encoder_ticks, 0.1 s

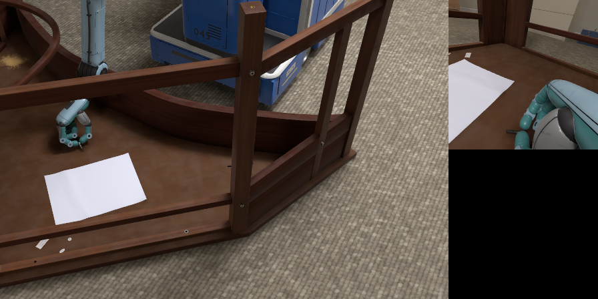R joints 28 88 45 37 -34 -37 42, 865 -197 34, 22 34 -91, 89 -45 5, 0, tips 20 41 128, 22 64 130, 8 52 86, -12 48 77, -26 46 70. Camera 1666 823 1287, -60 -34 -72, -51 86 2
2364,3051,2566,2465,1666,1623,2526,0,20,41,128,22,64,130,8,52,86,-12,48,77,-26,46,70

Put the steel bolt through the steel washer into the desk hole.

2360,3038,2573,2473,1672,1621,2523,0,21,43,128,22,64,129,8,51,86,-12,48,76,-25,46,70
